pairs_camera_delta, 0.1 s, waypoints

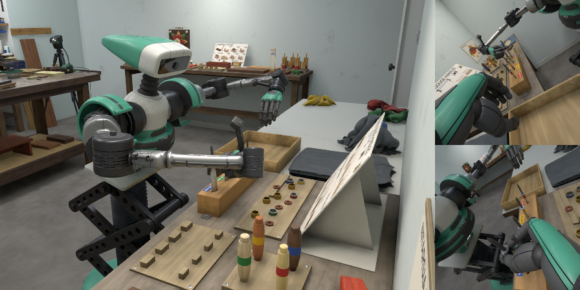R -18 55 1057, -79 22 57, 55 -15 82, 0, tips 15 40 124, 17 52 126, 7 44 70, -10 40 62, -21 39 57. L 183 -90 1445, -13 99 0, 35 5 93, 34, tips 15 -22 125, 21 -71 125, 4 -71 126, -12 -72 122, -27 -74 109. Base. Camera 524, 0 -95 -32

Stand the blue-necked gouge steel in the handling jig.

R: position x=-1 y=+5 z=+1 rotation rx=-0.2 ry=+0.0 rz=-0.3 thumb thumb_x=+0 thumb_y=+2 thumb_z=+0 index index_x=+0 index_y=-2 index_z=-1 middle middle_x=+0 middle_y=+0 middle_z=+1 ring ring_x=+0 ring_y=+0 ring_z=+1 little little_x=+0 little_y=+0 little_z=+0 | L: position x=+0 y=+0 z=+0 rotation rx=+0.1 ry=-0.3 rz=-0.2 grip=-1 thumb thumb_x=+0 thumb_y=+0 thumb_z=+0 index index_x=+0 index_y=+0 index_z=+0 middle middle_x=+0 middle_y=+0 middle_z=+0 little little_x=+0 little_y=-1 little_z=+0 | base forward=+0 left=+0 turn_left=+0.0
